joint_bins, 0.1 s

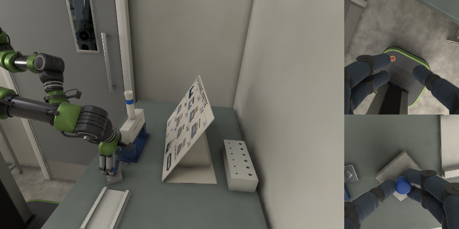R joints -15 28 44 40 -64 94, 595 -24 38, 0 -4 -100, -9 -100 4, 9, tips 0 -15 145, 12 12 147, -12 12 147. L joints -18 -21 116 24 -67 122, 365 110 120, 11 13 -99, 37 -93 -8, 26, tips 0 22 145, 12 -21 147, -12 -21 147. Torso joints 826. Base. Camera 862 -497 533, -12 87 -47, 99 14 2

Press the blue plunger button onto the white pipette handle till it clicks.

128 124 142 125 120 135 0 128 128 128 128 128 128 128 128 128 128 128 128 128 128 128 53 128 128 128 128 128 128 128 128 128 128 128 128 128
